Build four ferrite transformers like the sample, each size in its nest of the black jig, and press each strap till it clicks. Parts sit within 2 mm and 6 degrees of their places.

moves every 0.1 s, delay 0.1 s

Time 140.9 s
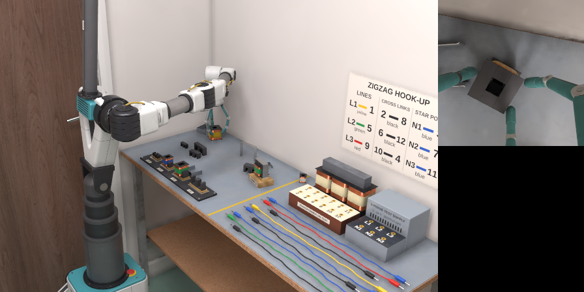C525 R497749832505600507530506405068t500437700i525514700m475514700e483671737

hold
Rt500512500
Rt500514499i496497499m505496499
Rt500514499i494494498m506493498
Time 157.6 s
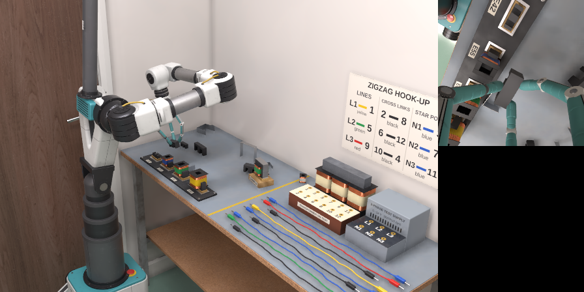C525 R450731761523597492579487560027t500481700i518510700m483511700e502653710

R481510483499502498500
R490508491
hold
R497501499
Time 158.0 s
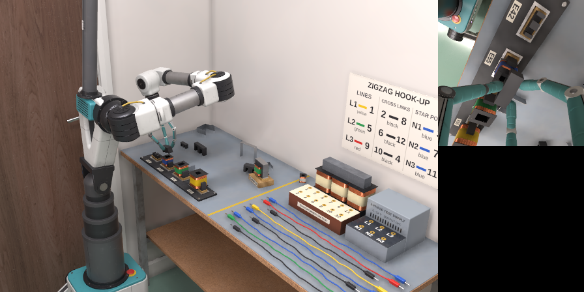C525 R445734755525596491580485559027t500481700i518510700m483511700e500653714

hold
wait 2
R499501500500501499500
R498504500
R498506500499501499500e499500502
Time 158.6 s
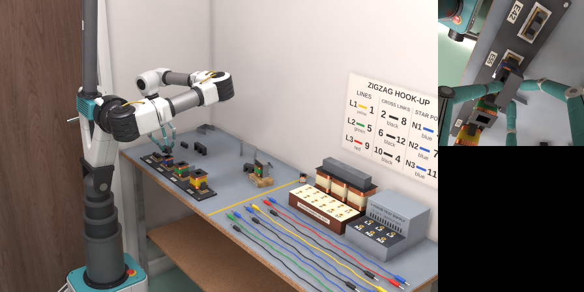C525 R445734755525596491580485558027t500481700i518510700m483511700e500654714

R498507500499501499500
R498505500
R498503500
R499502500
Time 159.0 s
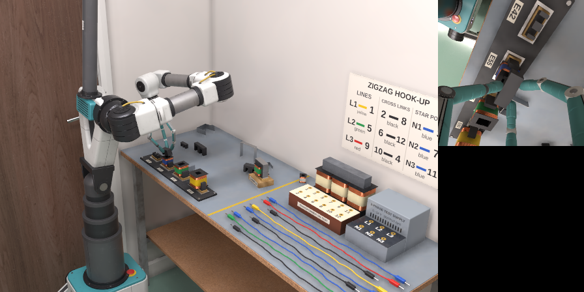C525 R444737755526596489580485558027t500481700i518510700m483511700e499654715

R499502500
hold
R499501499
R500500499
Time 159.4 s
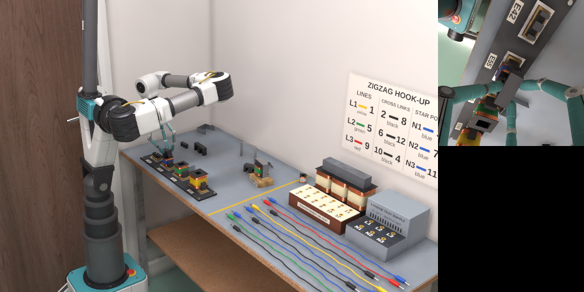C525 R445738755526596489580485557027t500481700i518510700m483511700e499654715

hold
R500500499
hold
R498500499
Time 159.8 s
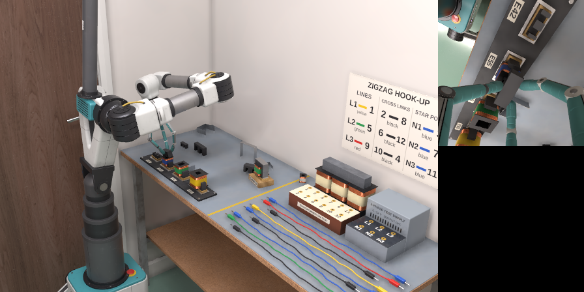C525 R445738755526596490580485557027t500481700i518510700m483511700e499654715

R497499499
hold
R497499499500500501500
R501500498503500507500
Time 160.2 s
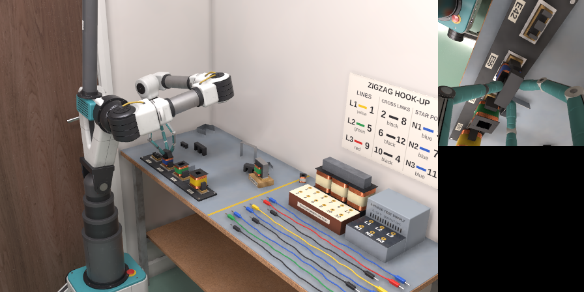C525 R444738754526596490580485557027t500481700i518510700m483511700e500655715

R505501497505499513500
R509501496507499519500
R509502496508499520500
R506503498506499515500
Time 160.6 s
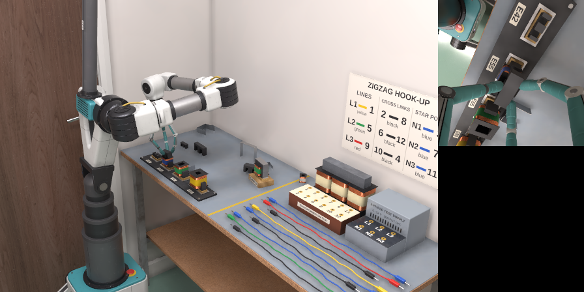C525 R445739754514599494581492557027t500481700i518510700m483511700e505658705

R503504500
R500505502
R499505502
R498505501500501500500
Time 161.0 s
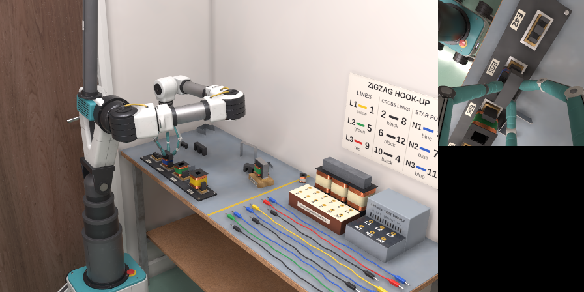C525 R446741754501600499581499558027t500481700i518510700m483511700e510664694

R499505500
hold
hold
Ri499500500m500499500
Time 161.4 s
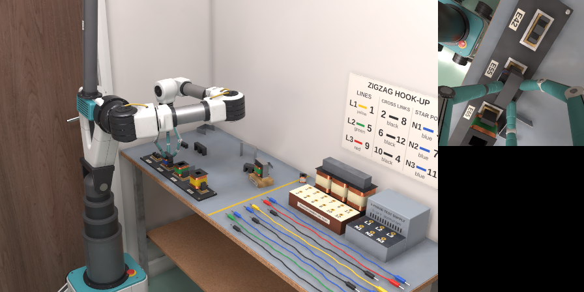C525 R446742754501600499582500557027t500481700i518510700m483511700e510665694

Rm499499499
Rt500508498i498499499m500497499
Ri498497499m500494498
R499500501i497495498m501492498
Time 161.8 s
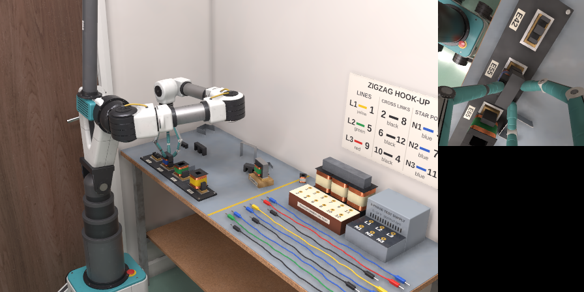C525 R446742754501600499582500557028t500482700i518512700m482512700e510665694

R498500501i497493498m502492498
hold
R497500500
hold
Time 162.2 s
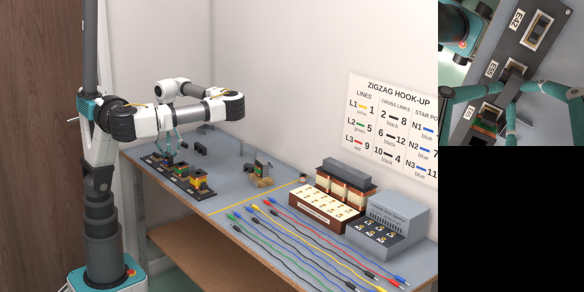C525 R446743754501600499582500557027t500482700i517511699m482511699e510665694

hold
hold
Rt500506499i500499501m501500501
R498499500t500502499i500499500m501500500
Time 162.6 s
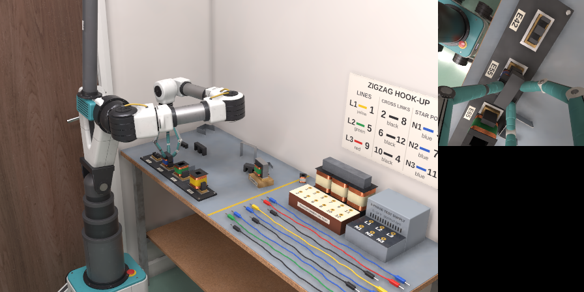C525 R446743754501600499582500557027t500482700i517511699m482511699e510665695

R498498500t500499500i501500500m500499500
R499497501t500498500m499499499
R499490501t500498500i502500499m497500499
R501484504t500498500i502501500
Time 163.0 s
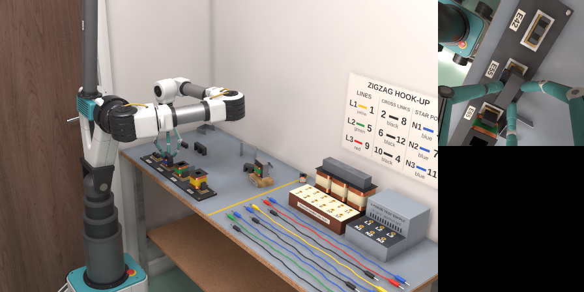C525 R446742754501600499582500557030t500480700i518513699m481512699e510665695

R509482513t500493500i505502500m495502500
R517485524t500492500i505502501m495503501
R526489533500501500500t500495499i504501500m497501500
R531493540i502500500
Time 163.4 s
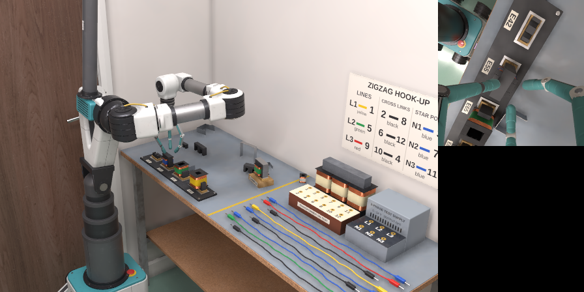C525 R450737759501600499582500557043t500472700i523514700m475514699e510663695

R535495544
R537497547501501500500e496500511
R538498548e495500514
R539500548501501500500m500500501e494501516
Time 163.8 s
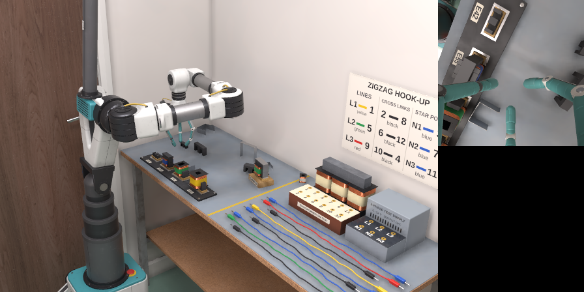C525 R460736771500600499583500556044t500472699i524514699m475514699e509663698

R538503547501501500500
R535506544
R531511539
R526515533501501499500
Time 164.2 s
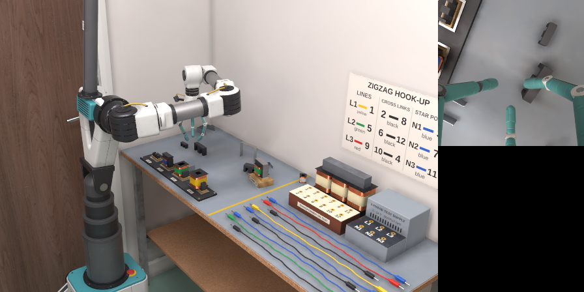C525 R473737787500600499583501556044t500472699i524514699m475514700e506664705

R518518523
R510518514
R503513506
hold
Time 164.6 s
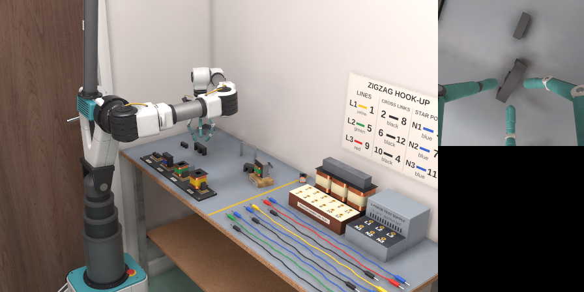C525 R480742795500600499584501555044t500472699i524514699m475514700e504667710

hold
hold
R499499500
hold
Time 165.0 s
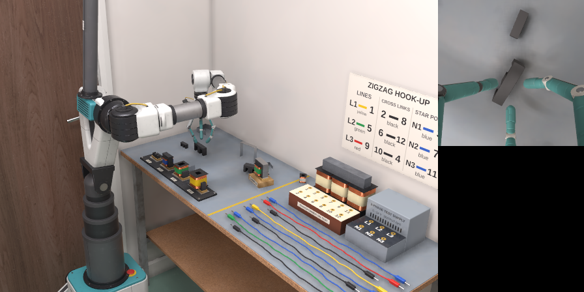C525 R480744796500600500584500555044t500472699i524514699m475514700e504668710

R499503500
R498509499
R498515499500500501500
R498518499
R498515500
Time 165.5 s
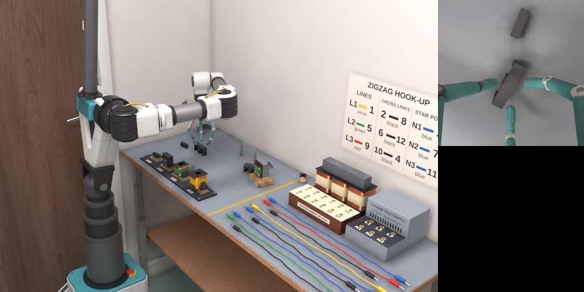C525 R480748796500600500584500555044t500472699i524514699m475514700e504669710

R498509500
hold
hold
R499500500
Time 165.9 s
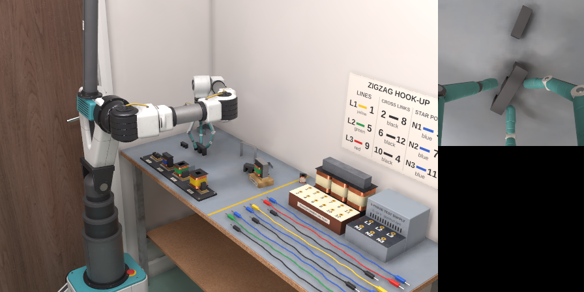C525 R480751796499600500584501555044t500472699i524514699m475514700e504672710

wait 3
Rt500503501i496497500m505497500
hold
Rt500503501i496497500m505497500
Rt500504501i496498500m504498500
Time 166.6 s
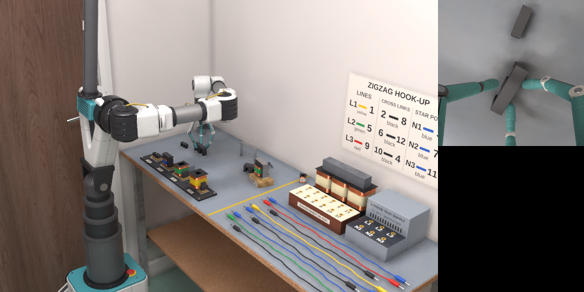C525 R480751796499600500584501555037t500474700i521512699m479512700e504672710

Rt500505500
Rt500506500m504498499
Rt500506499m504498499
Rt500506499m504497498
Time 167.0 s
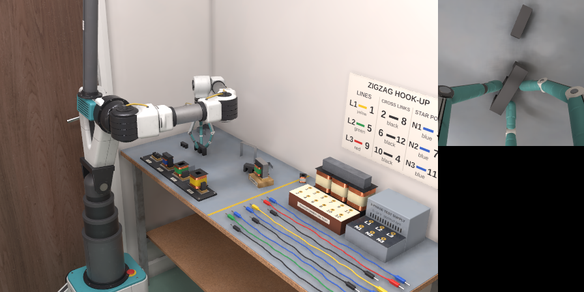C525 R480751796499600500584501555028t500479701i518511699m482511700e504672710

Rt500507499i499498500
Rt500507499i499497500m503496499
Rt500507499i498495500m502495499
Rt500509497i498494499m501493499
Ri497493498m500492499
hold
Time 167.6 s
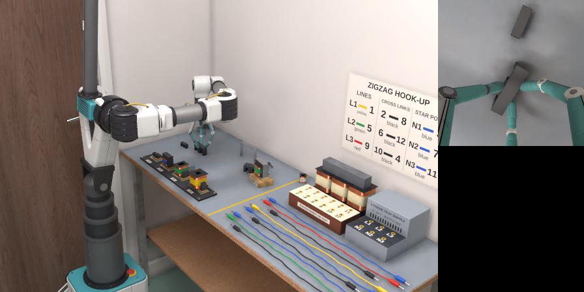C525 R480751796499600500584501555026t500482701i517511700m483511699e504672710

hold
hold
R499494500
R498487500500500499500
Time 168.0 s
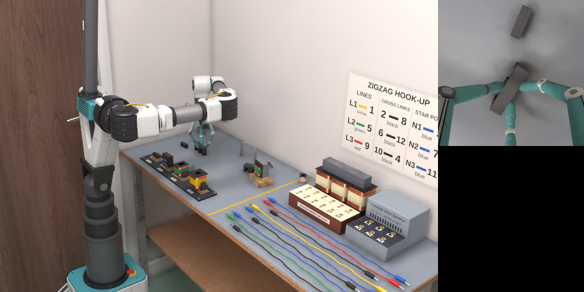C525 R480751796499600500584501555026t500482701i517511700m482510699e504672710

R498476499
R498466497
R498459493500500499500
R498456487500500498500
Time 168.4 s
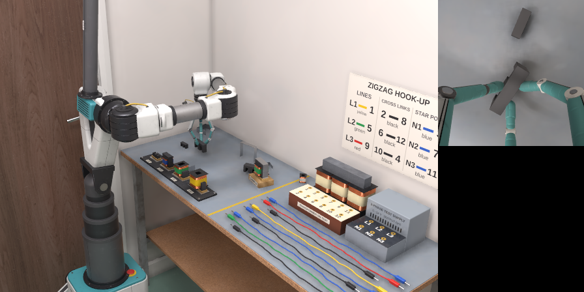C525 R480745795500600500584500555026t500482701i517511700m482510700e504669709

R498456480
R498458471499499497500
R498462462499499497500
R497467453499499497500
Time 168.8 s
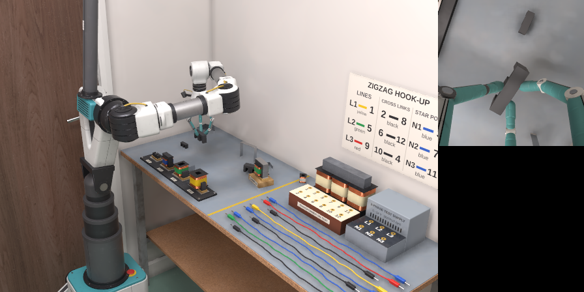C525 R480731790502600500583498555026t500482701i517511700m482510700e506661705

R497475445499499496500
R497481439499499496500e513487450
R496488434499499496500e512491446
R496493430499499496500e510493442
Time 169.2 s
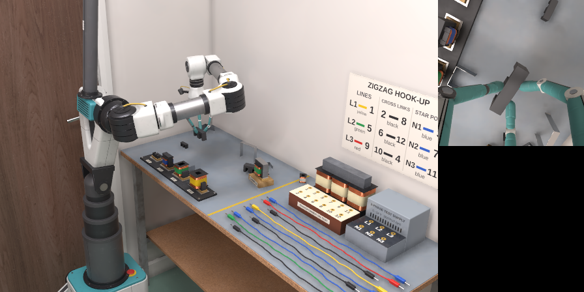C525 R480723773507600500583494556026t500482701i517511700m482509700e510656691

R496497428498499495500
R497498428498499495500
R497499429498500495500
R496499430499500496500
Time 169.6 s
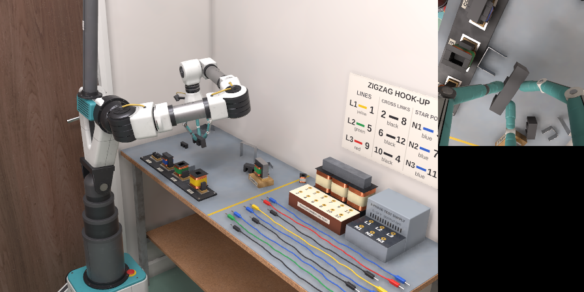C525 R480721749512599500581490557026t500482701i517511700m482509700e513653672

R496500431499500496500
R496501434498499497500e493504435
R497503439498499497500e490506438
R497506444e487508438
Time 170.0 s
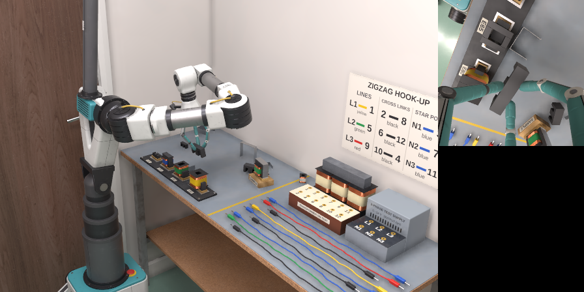C525 R479722724517598499580486558026t500482701i517511700m482509700e511655646

R497510454
R497513467499500499500
R497512481
R498508492
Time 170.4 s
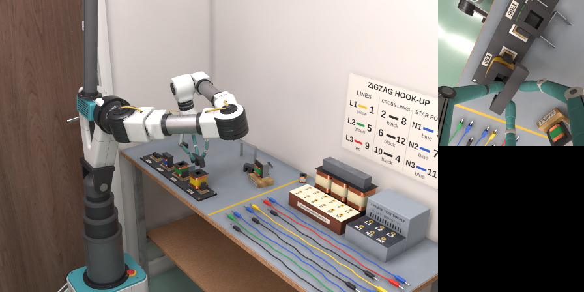C525 R479725710519598499580485558026t500482701i517511700m482509700e508657634

hold
hold
hold
R499500500499500500500
R499503501499499500500
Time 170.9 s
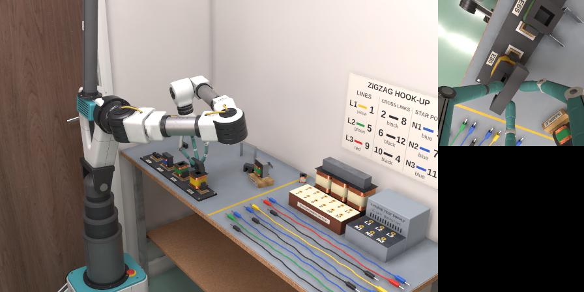C525 R479727707519598498580485558026t500482701i517511700m482509700e508658632

R499505501498498500500
R498505501
R498504501
R498503500499499500500
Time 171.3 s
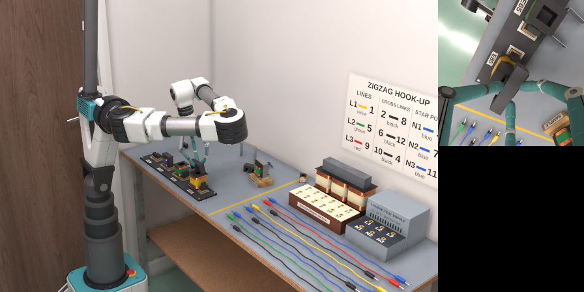C525 R479729707519598497579487560026t500482701i517511700m482509700e508659633

R498502500
R499502500
hold
R499500499
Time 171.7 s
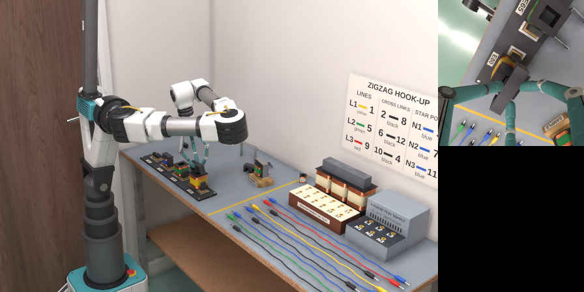C525 R479730707519598496578487561026t500482701i517511700m482509700e508660633

R499499499
R500499499
R499499499
hold
